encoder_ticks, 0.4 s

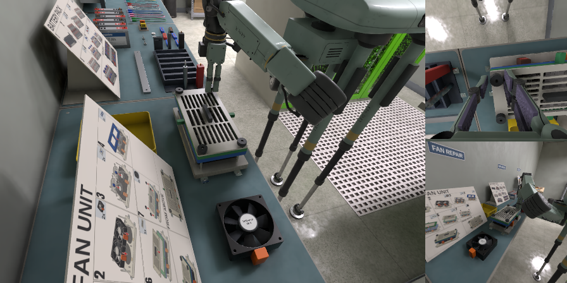R joints -67 107 55 128 54 105 115, 521 -17 117, 0 0 -100, 11 99 0, 32. Torso joints 566. Base. Camera 768 625 513, -29 -65 -70, -94 31 9
1290,3266,2669,3503,2659,3242,3354,32,566,0,0,2048

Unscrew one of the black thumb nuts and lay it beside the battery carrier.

1269,3294,2678,3504,2647,3215,3246,19,566,0,0,2048
